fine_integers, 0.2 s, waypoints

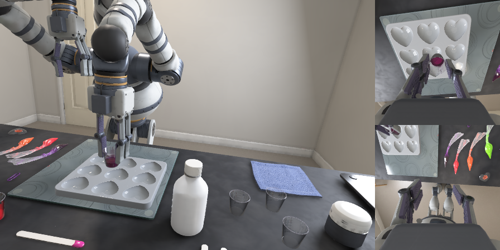R 341 -9 220, 10 13 -99, 2 -99 -13, 71. L 514 189 75, 0 0 -100, -10 -100 0, 37. Camera 951 395 307, -94 -9 -32, -12 99 9
34053,-878,22005,-30029,-214,-1600,7138,51395,18929,7543,31371,-1558,-34,3677

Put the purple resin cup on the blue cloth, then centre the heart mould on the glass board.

34056,-870,21975,-30038,-208,-1598,7136,50065,23675,9243,31362,-1543,-66,3470
